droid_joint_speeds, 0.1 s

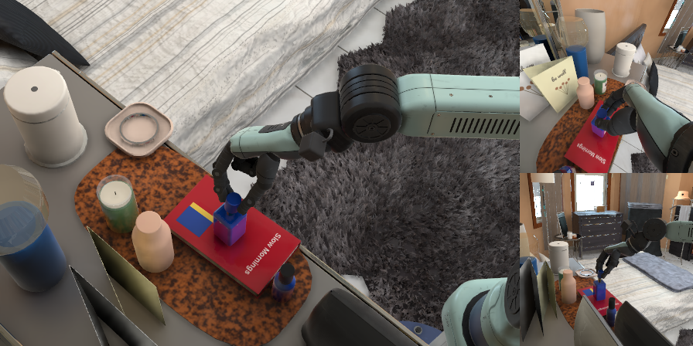R joints -75 -18 -84 96 -10 40 34, 529 -122 131, 29 43 -85, 83 -56 0, 15, tips 21 33 126, 22 64 124, 4 63 125, -10 40 65, -21 39 60. Camera 576 290 931, -9 -49 -87, -100 8 6

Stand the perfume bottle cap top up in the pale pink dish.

[0.00, 0.02, 0.02, -0.10, 0.02, 0.10, 0.01, 1.00, 0.000, 0.024, -0.010, 0.000, 0.000, 0.000, 0.000, 0.000, 0.000, 0.000, 0.000, 0.000, 0.000, 0.000, 0.000]
